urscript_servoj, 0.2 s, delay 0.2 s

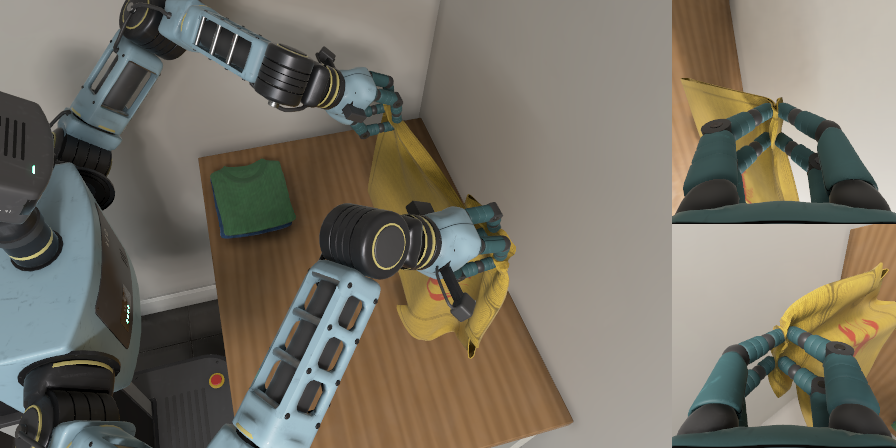R joints 131 43 -99 88 -95 66 48, 630 -187 487, 81 13 -57, -58 6 -81, 0, tips 16 -5 131, 19 10 131, -19 -1 129, -19 -16 130. L joints 133 27 -103 90 -104 79 63, 609 115 455, 81 13 -58, 59 -6 81, 0, tips 19 -2 129, 19 -17 129, -19 -20 129, -19 -4 128. Torso joints 668. Base. Camera 349 -473 1033, 15 55 -82, 97 -26 1
servoj([2.2788, 0.7559, -1.7208, 1.5279, -1.6559, 1.1491, 0.8437]) # right
rq_move(255) # right
set_thumb([0.016, -0.005, 0.131]) # right
set_index([0.019, 0.010, 0.131]) # right
set_middle([-0.019, -0.001, 0.129]) # right
set_ring([-0.019, -0.016, 0.130]) # right
servoj([2.3175, 0.4724, -1.8020, 1.5703, -1.8199, 1.3720, 1.1036]) # left
rq_move(255) # left
set_thumb([0.019, -0.002, 0.129]) # left
set_index([0.019, -0.017, 0.129]) # left
set_middle([-0.019, -0.020, 0.129]) # left
set_ring([-0.019, -0.004, 0.128]) # left
set_torso([0.668])
set_base([0.000, 0.000, 0.0000])

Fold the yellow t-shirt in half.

servoj([2.3171, 0.8853, -1.7599, 1.6794, -1.7709, 1.1692, 1.0552]) # right
rq_move(254) # right
set_thumb([0.018, 0.032, 0.100]) # right
set_index([0.019, -0.039, 0.082]) # right
set_middle([-0.019, -0.041, 0.083]) # right
set_ring([-0.019, 0.031, 0.090]) # right
servoj([2.2685, 0.3650, -1.7796, 1.4067, -1.8429, 1.2437, 0.9048]) # left
set_thumb([0.019, -0.031, 0.102]) # left
set_index([0.019, 0.030, 0.091]) # left
set_middle([-0.019, 0.028, 0.093]) # left
set_ring([-0.019, -0.042, 0.084]) # left
set_base([0.000, 0.000, -0.0002])
